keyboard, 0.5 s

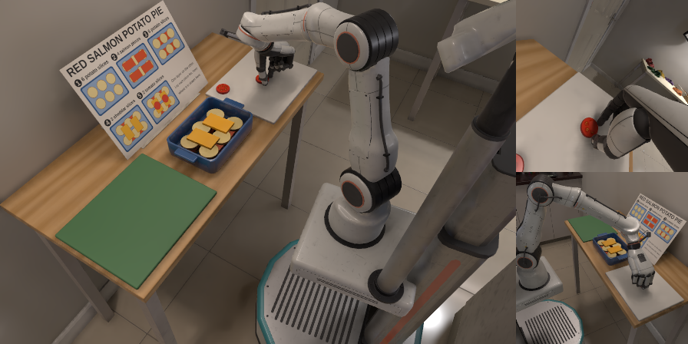R 62 873 1142, 2 100 1, 51 -1 86, 9, tips 21 44 176, 25 88 178, 6 62 106, -14 57 94, -30 56 84. Base. Camera 909, 2 77 63, 100 -3 0

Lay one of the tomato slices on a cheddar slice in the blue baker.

> a83 f1 w50 x4 thumb 0 3 0 index -2 0 0 middle 2 0 -6 ring 0 1 -4 little 0 1 -3
